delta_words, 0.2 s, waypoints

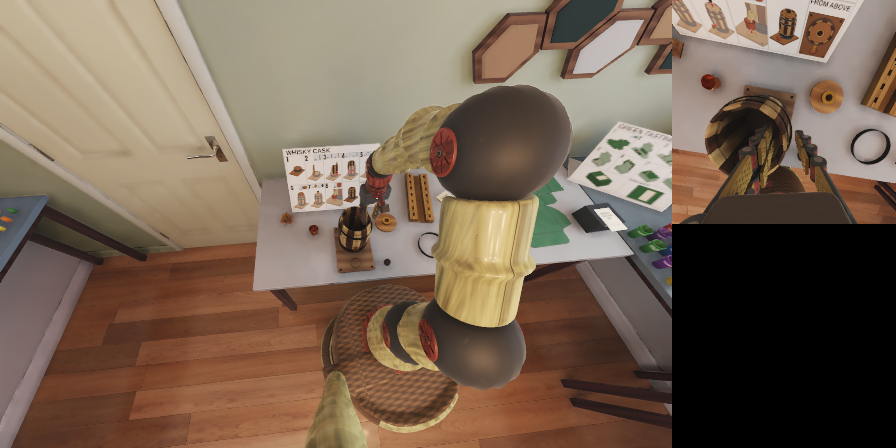R 129 737 456, 0 100 0, 95 0 31, 35. Base. Camera 942, 0 87 49, 100 0 0

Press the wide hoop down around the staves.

R left 3 up 37 near 2 tipaway 0 close 5 B500500500
